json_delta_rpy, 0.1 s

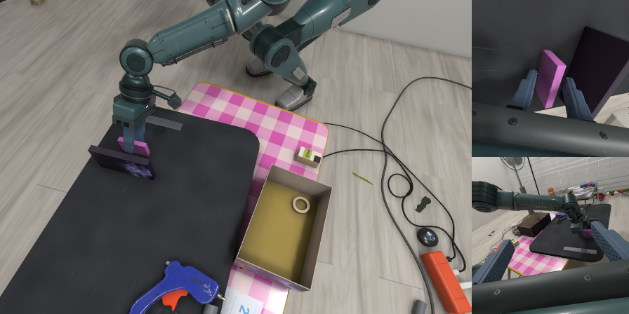R 441 -62 582, 29 96 -7, 96 -29 -3, 110. L 667 261 337, 37 25 -90, 63 65 44, 38. Camera 669 667 875, -32 -40 -86, -85 52 8

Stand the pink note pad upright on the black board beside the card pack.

{"left": {"position": {"x": -1.7, "y": -0.9, "z": 9.0}}}
